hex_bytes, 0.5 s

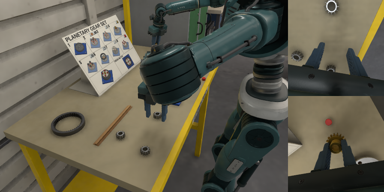R 49 482 1296, -15 98 16, 76 1 65, 24. L 21 490 612, 0 100 0, 90 0 -44, 49. Base. Camera 563, -2 55 83, 100 4 0

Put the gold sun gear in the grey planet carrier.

3B34C46467CD805870E1D3578538E68008008008E4800800800
